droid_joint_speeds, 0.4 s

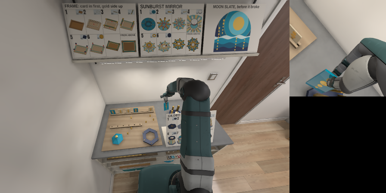R joints 3 40 91 25 -15, 661 -24 1038, -21 -14 -97, 96 16 -23, 0, tips 15 37 125, 17 52 126, 6 44 67. Torso joints 748. Base. Camera 23 174 1706, 74 1 -68, 1 -100 0

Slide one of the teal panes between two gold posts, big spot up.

[0.39, 0.12, -0.22, 0.34, -0.30, 1.00, 0.000, 0.000, 0.000, 0.000, 0.000, 0.000, 0.000, 0.000, 0.000, 0.000, 0.000, 0.000, 0.000]
